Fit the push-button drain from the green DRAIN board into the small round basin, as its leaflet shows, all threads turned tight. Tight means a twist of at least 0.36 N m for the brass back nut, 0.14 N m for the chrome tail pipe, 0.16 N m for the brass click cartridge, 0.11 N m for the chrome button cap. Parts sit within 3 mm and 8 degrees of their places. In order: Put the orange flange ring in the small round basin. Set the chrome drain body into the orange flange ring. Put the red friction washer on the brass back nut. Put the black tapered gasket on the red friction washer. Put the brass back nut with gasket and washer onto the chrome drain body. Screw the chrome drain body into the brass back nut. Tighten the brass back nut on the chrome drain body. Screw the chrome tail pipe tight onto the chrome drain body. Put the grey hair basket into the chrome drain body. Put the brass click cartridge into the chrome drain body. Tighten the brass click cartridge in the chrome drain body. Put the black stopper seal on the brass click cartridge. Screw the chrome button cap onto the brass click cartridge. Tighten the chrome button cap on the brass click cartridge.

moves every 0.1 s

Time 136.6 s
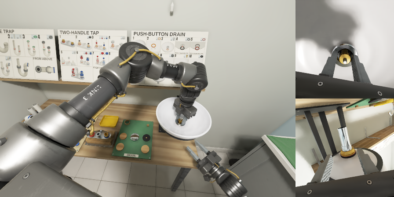C539 R560643327449500586414500449056e614634207 L546622350500600500558500418033e488534338 E521540

L500499499500442500500e500499500
L500500500500441500500e499498500
L499500500500442500500e500499500
L500500500500443500500e500500500
L500500500500442500500e501501500
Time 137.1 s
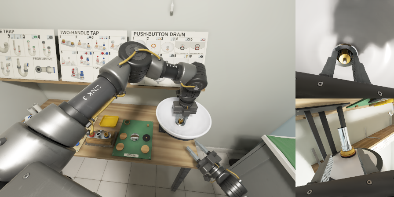C539 R560643327449500586414500449056e614634207 L546622350501600500600499508033e488534338 E521540

L500500500500442500500e501501500
L500500500500443500500e500500500
L499500500500442500500e501500500
L499500500500442500500e501501500
L500500499500442500500e501502500
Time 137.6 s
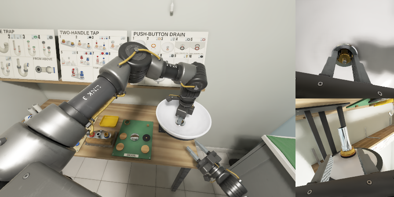C539 R560643327449500586414500449056e614634208 L546622350501600500554500584033e488534338 E521540

L500500500500441500500e501499499
L500499500500442500500e502499499
L500499500500442500500e502499499
L500500499500441500500e501499499
L499500500500445500482e500500500
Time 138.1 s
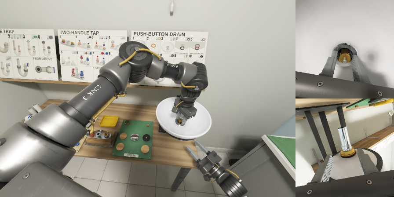C539 R559643327449500586414500449056e614634208 L546622350500600501446499584033e488533338 E521540

L500500500500466500500
L500500500500491500500
L500500500500522500500
L500500500500545500500
L500500500500556500500e503485494
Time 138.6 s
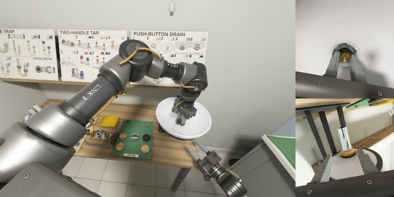C539 R560643328449500586414500449056e614634208 L546622350500600501464500593023e489532337 E521540

L499500500500558500500
L499500500500558500500
L499500500500557500500
L499500500500559501500
L499500500500558501500e504496496
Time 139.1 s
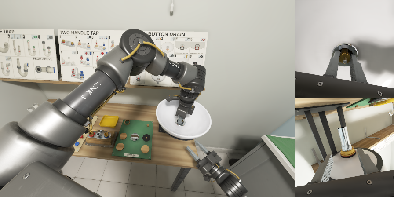C539 R559643327449500586414500449056e614634208 L546622350500600500563500578023e490526334 E521540

L499500500500558500500e500500500
L500500500500557500500e500500500
L500500501500559500500e501499499
L500500501500558500500e501499499
L500500501500557500500e501499499
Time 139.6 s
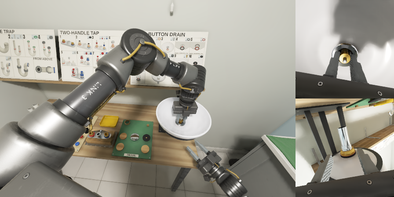C539 R560643328449500586414500449056e614634208 L546622350500600500599500487023e490525334 E521540

L500500501500558500500e500500500
L500500501500559500500e500502501
L500500501500558500500e500503501
L500500500500557500500e500501500
L500500500500555500500e500500500
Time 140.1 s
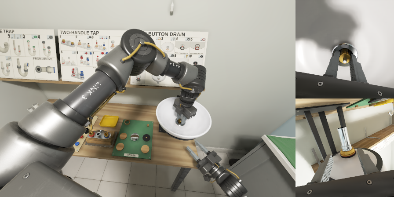C539 R559643327449500586414500449056e614634208 L546622350500600500540500408023e490526334 E521540

L500500500500544500500
L500500500500530500500e500500500
L500500500500523500500
L500500500500521500500
L500500500500521500500
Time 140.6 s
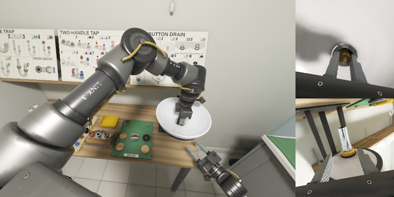C539 R560643327449500586414500449056e614634207 L546622350500600500490500401023e491525334 E521540

L500500500500520500500e500502501
L500500500500516500500
L500500500500498500500e501499499
hold
hold
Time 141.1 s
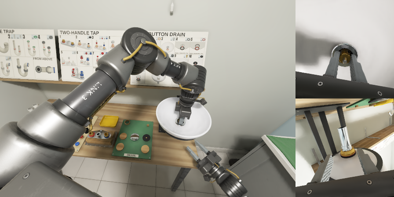C539 R560643327449500586414500449056e614634208 L546622350500600500480500402024e491525333 E521540

hold
hold
L500500500500506500500e500502501
L500500500500512500500
L500500500500512500500e498502502
L499500500500508500516
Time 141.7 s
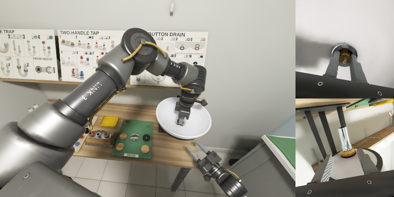C539 R560643327449500586414500449056e614634208 L546622350500600500471500404024e491525334 E521540

L499500500500505500500
hold
hold
L500497500500499500500
L500486500500497499500
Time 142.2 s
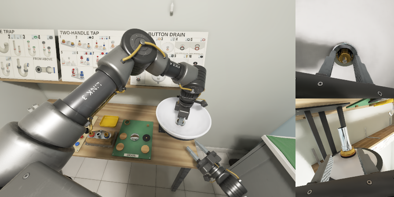C539 R560643327449500586414500449056e614634207 L546622350500600500466500406040e491525334 E521540

L499472500500493499500
L488462501500490499500
L476459501500488498500
L463463502500487498500
L454471503500486498528
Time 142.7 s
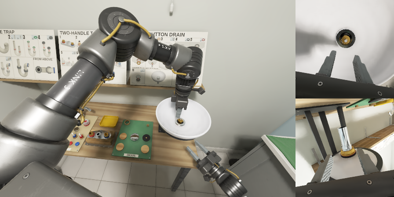C539 R559643328449500586414500449056e613634208 L537605351503600501483501401040e478513336 E521540

L448481503500486498500
L446490502499486499500
L445497501499487499500
L445501502500487499500
L445509502500486498500e445503506
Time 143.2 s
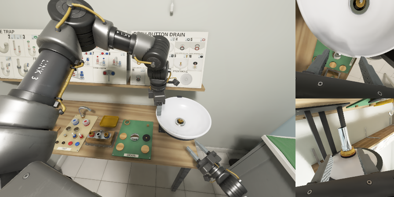C539 R559643327449500586414500449056e613634208 L510600352505600502507502400068e448509341 E521540

L449518502500484498500
L459532502500484498500
L471543503500484498500
L482552503500485498500
L490554503500486498500
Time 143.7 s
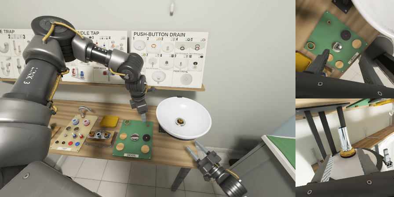C539 R560643327449500586414500449056e614634207 L492617353509600504534501406068e431521347 E521540

L494556502500487499500e503537512
L498555502500487499500
L503554502500487498500
L507554502501487498500e511547509
L512551502501488499500e513549507
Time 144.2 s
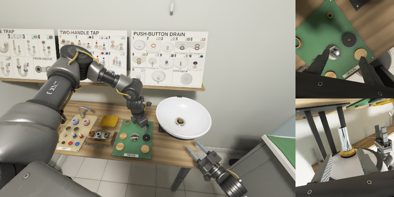C539 R560643327449500586414500449056e614634208 L491646355510599506556500417068e434542352 E521540

L515547502500489500500
L515538502500491500500
L513527501501494500500
L508515500
hold
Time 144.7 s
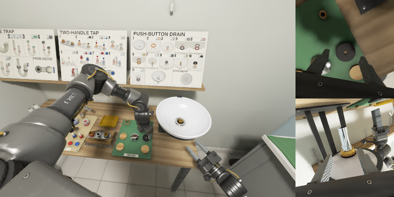C539 R559643327449500586414500449056e613634207 L497663355509599508567500425068e442558353 E521540

hold
hold
L500500500
L500504499
L500511498
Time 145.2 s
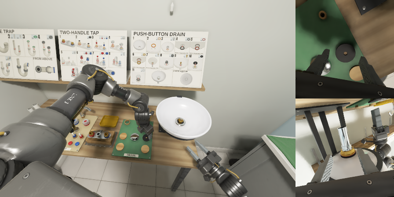C539 R559643327449500586414500449056e614634208 L498664355509599508566500425068e442558353 E521540

L500517497
L501519498500500499500
L501516499
L500512499
L500507499
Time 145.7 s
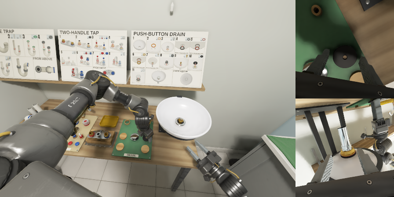C539 R559643327449500586414500449056e614634207 L498671355509599508566500425068e443565353 E521540

L500503499500501500500
hold
hold
L500499500500500500482
hold
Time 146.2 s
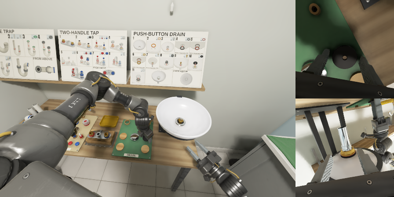C539 R560643327449500586414500449056e614634207 L498673354509599508566500425065e443565353 E521540

L500500500
hold
hold
hold
L500492500
L499482500
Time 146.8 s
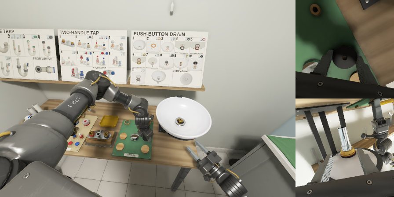C539 R559643327449500586414500449056e614634207 L498671354509599508566500425052e443564353 E521540

L495469500500498500500
L490460499500495500500
Re499500500 L485453500500491500500e481464500
L481450499500489500500e479461498
L484447499499488500500e480461496
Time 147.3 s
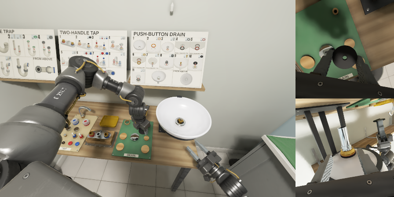C539 R560643327449500586414500449056e613634207 L491649354509599509575500434052e435549353 E521540

L489445499499488500500e485460494
L496443499500488501500
L502443499500488501500
L506443499500488501500
L508444499499488500500
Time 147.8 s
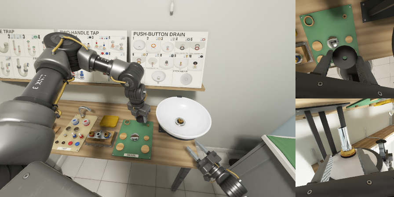C539 R559643327449500586414500449056e613634207 L491619354507599511587500451052e430529349 E521540

L514446499499487500500
L522450499500486501500e522463488
L535461498500485501500e538461486
L546472498500485501500e548470487
L553485499500487500500e554486490
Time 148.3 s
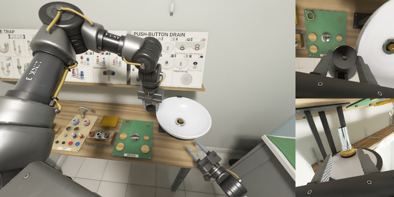C539 R559643328449500586414500449056e613634208 L507599353503599512597500475052e444511343 E521540

L555495499500488500500
L555505499500487500500
L553513498500487500500
L547523497500488499500
L539530497501489499500
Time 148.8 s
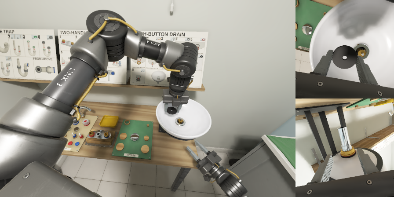C539 R559643328449500586414500449056e613634208 L533605352500599512600500497052e472516339 E521540

L527531498501490500500
L516526499500493500500
L507515500500496499500
L502506500
hold
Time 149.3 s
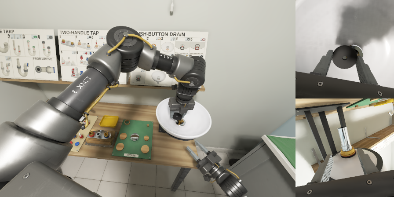C539 R559643327449500586414500449056e613634207 L540614351500599512600500506052e482524338 E521540

hold
hold
L506502499
L512503498
L515504498
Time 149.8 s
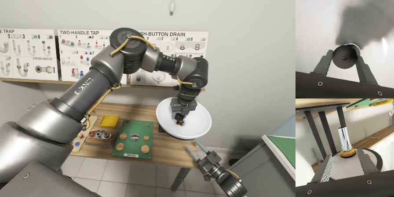C539 R560643327449500586414500449056e614634207 L543615351500599512600499506052e484525337 E521540

L514504498
L509505499
L504506500501499500500
L501505500501493500500
L500503500500485500500
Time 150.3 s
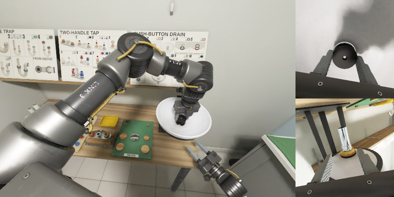C539 R560643327449500586414500449056e613634207 L546617350499599513599500512052e489528336 E521540

L500502500500481500500e505503498
L500503500500480500500e506500496
L500504500500481500500e507499495
L499505499500481500500e506501496
L499506500500481500500
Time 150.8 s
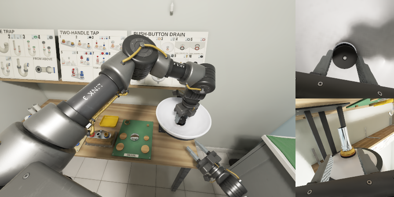C539 R559643327449500586414500449056e613634208 L546619350495599511591500542052e492529334 E521540

L500505500500482500500
L500503500500488500500
hold
hold
hold
L500501500500500500516
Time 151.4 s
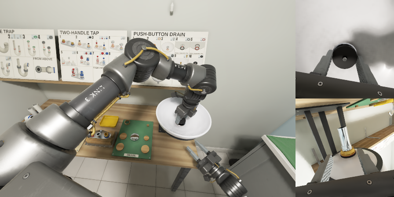C539 R560643327449500586414500449056e613634207 L546620350493599510582500558052e493531334 E521540

hold
hold
hold
L500492500
L499479499499498500500e498479494
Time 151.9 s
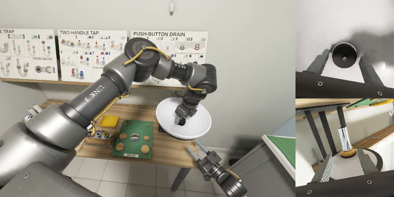C539 R559643327449500586414500449056e613634207 L546619350493599510581500558068e493530333 E521540

L492466500499496499500e490468495
L480461501499494499500e477462499
L466463503499493499500e463466507
L455470504499493498500e454471512
L449480504498493498506
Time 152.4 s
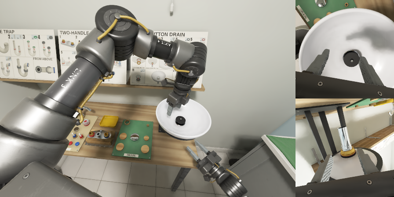C539 R559643327449500586414500449056e613634207 L531601351495600508575498566068e479514335 E521540

L446489503498493499500
L444495502498493499500
L443500501498493499500
L445506502498493499500
L448515502498493499500e450508509
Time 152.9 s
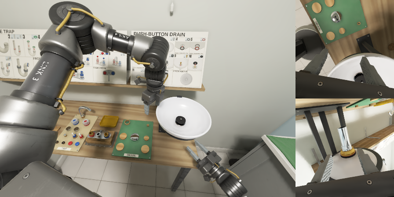C539 R560643327449500586414500449056e614634207 L503601353497600505566499575074e450511343 E521540

L455528502498492499500e459515509
L466541502499492499500
L478549502499492499500
L487553502498493499500
L491555503498493499500
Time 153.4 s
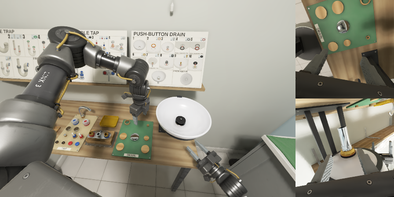C539 R560643327449500586414500449056e613634207 L489624354498600501555500584074e436525349 E521540

L491556503499494499500
L489555503500494499500e496537508
L486554504500494499500e494536506
L484551505500494499500e491536504
L482550505500494499500e488542502
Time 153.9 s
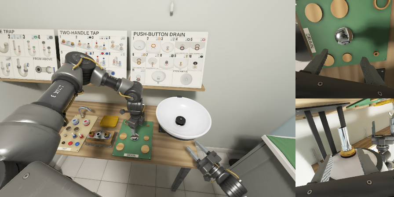C539 R559643327449500586414500449056e613634207 L483652356499600500545500589074e433545353 E521540

Re500500501 L483543505500495500500e485540500
L485534505500496500500
L490521503
L495510501
hold
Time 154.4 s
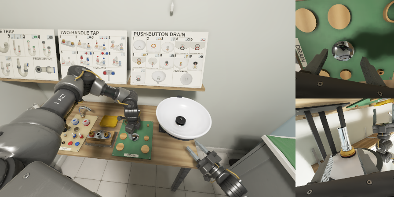C539 R560643327449500586414500449056e614634207 L477665358499600500541500591074e429558353 E521540

hold
hold
L500507498
L501514497
L501518497500500499500
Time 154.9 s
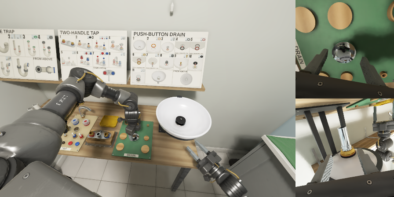C539 R560643327449500586414500449056e614634207 L477667357499600500541500591074e429561353 E521540

L500518498
L499515499
L500510499
L500504500
hold
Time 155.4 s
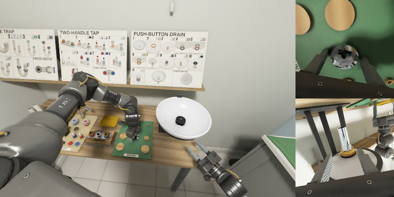C539 R560643327449500586414500449056e613634207 L477674356500600500541500591074e430565352 E521540

L500500500
L500500500500499500478
hold
hold
hold
hold
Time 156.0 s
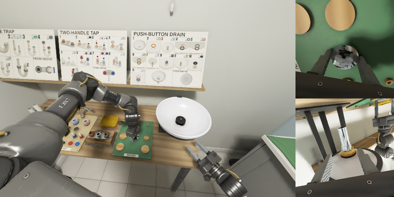C539 R560643327449500586414500449056e613634207 L477674356500600500540500591059e430566352 E521540

hold
L500500500501500500492
hold
hold
L500492500
L501482499
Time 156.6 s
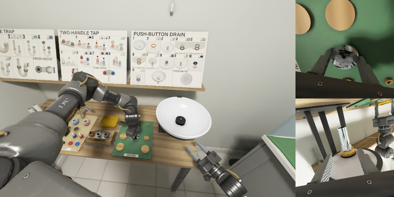C539 R560643327449500586414500449056e613634207 L477673356500600501540499591059e429565352 E521540

L505469498500496500500e501478502
L509460497499492500500
L515453496499487500500
L518450495500483501500
L518448495500482501500
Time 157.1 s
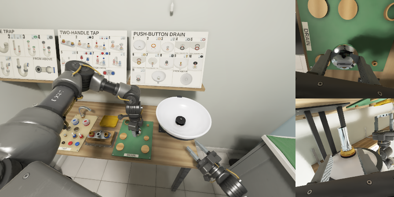C539 R560643327449500586414500449056e613634207 L482655355501600500527499596059e430552353 E521540

L517446496500481500500e509464498
L513445496499481500500
L511444497499481500500
L509445498500482500500e505456491
L509445498500481500500e506451488
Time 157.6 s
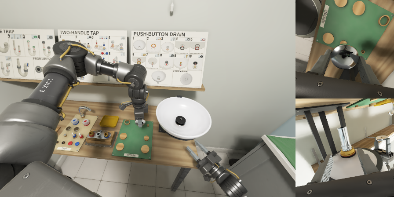C539 R560643327449500586414500449056e614634207 L490624353501600501491499600059e433532350 E521540

L511447498499481501500e511450485
L516451498499481500500e513459486
L524460498500481500500
L532470498500481500500e529477490
L541481499500481500500e541481490
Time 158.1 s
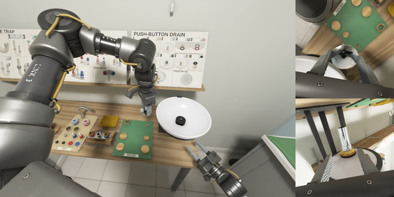C539 R560643328449500586414500449056e614634208 L498603352500600500461500592059e442513344 E521540

L549489499500481500500e547490491
L553497498500481500500
L555503498500481500500
L553510499501481500500
L550517498501481499500
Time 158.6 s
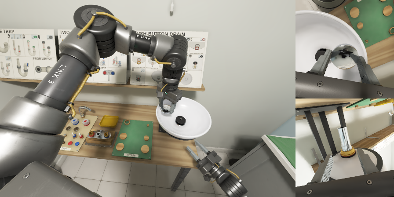C539 R559643327449500586414500449056e613634207 L526600351499600500429499571059e468514340 E521540

L546524498501482499500
L541527498500483499500e542525492
L532526498500486500500e534521491
L522522499501489500500
L511513499
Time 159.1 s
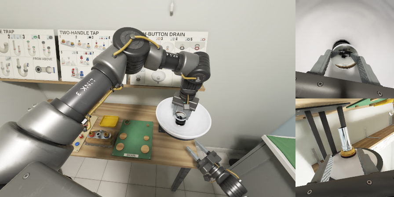C539 R559643327449500586414500449056e613634207 L545612350499600500413499549059e487526336 E521540

L503505500500498499500
hold
hold
hold
L501504500
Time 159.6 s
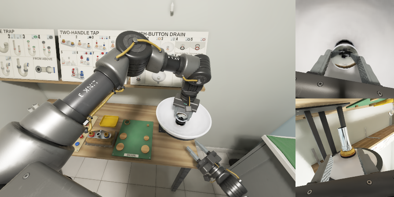C539 R560643327449500586414500449056e614634207 L546614350500600500412500547059e488527336 E521540

L501508500
L500508500
L499505500
L499503500
L500503500
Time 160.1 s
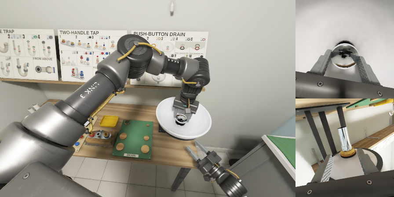C539 R560643327449500586414500449056e614634207 L546617350500600500412500547059e488529336 E521540

hold
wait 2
L500501499
L500501499500501500500
L500500499500502500500
L500500499500505500500
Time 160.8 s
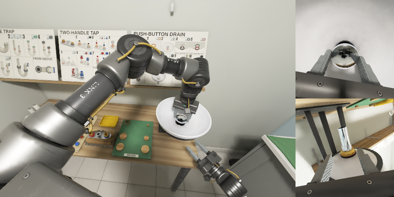C539 R560643327449500586414500449056e613634207 L546617350500600500412500548059e488529336 E521540

L500500500500523500500
L500500500500542500500
L500500500500552500500e503488494
L500501500500554500500
L500501500500555500500e504486492
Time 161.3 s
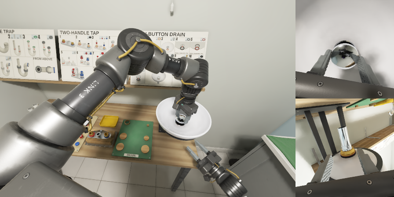C539 R560643327449500586414500449056e614634208 L546617350500600500454500589059e489525335 E521540

L500501500500555500500
L500501500500554500500e502494496
L500501500500554500500e500499499
L500501500500555500500e499501501
L500501500500556500500
